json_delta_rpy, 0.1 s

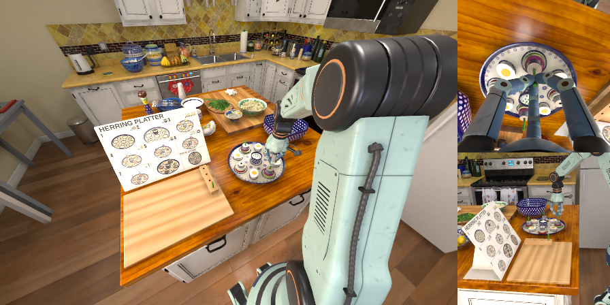R 373 -227 100, -1 0 -100, 28 96 0, 2, tips 0 -7 146, 10 5 146, -8 5 146. Base. Camera 45 172 616, 64 -33 -70, -47 -89 0

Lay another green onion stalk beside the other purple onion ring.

{"arm": {"position": {"x": 0.0, "y": 0.0, "z": -2.3}, "grip": 0.00}}
